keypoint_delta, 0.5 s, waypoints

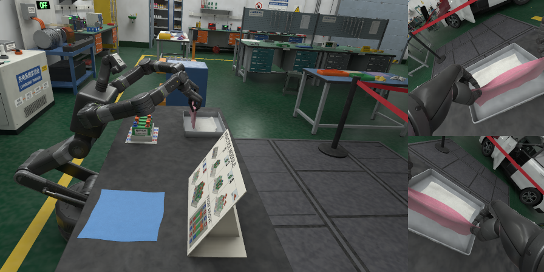R -14 557 1494, -1 100 8, 100 0 10, 0, tips 15 37 124, 17 52 123, 7 45 62, -10 43 56, -22 42 51. L -34 556 1689, 2 97 -23, -100 0 -10, 0, tips 16 -39 123, 17 -53 123, 7 -45 63, -10 -43 56, -22 -42 51. Base. Camera 1513, 3 44 90, 100 -8 0

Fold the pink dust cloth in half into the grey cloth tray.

R480526501501500501501499502t504535482i506473484m500500500r500500500l501499501 L480526503501499499501499500t504467482i505528483m500500500r500500500l500500500 B500500500
